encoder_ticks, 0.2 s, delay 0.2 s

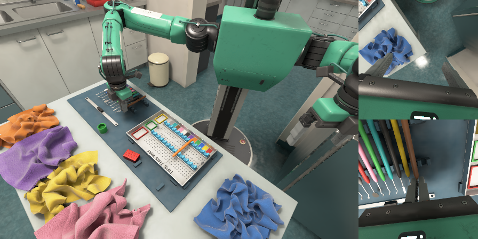R joints 60 99 -68 124 90 -81 56, 373 -506 44, 0 0 -100, 51 86 0, 4. L joints 109 35 -87 102 -72 100 -96, 540 127 251, 0 1 -100, -25 97 1, 110. Torso joints 559. Base. Camera 883 -165 598, -67 -12 -73, -22 97 5
2736,3179,1273,3464,3070,1123,2690,4,3289,2443,1056,3209,1234,3186,954,110,559,0,0,2048

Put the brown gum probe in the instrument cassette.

2749,3182,1298,3466,3091,1092,2687,5,3289,2443,1056,3209,1234,3186,954,110,559,0,0,2048
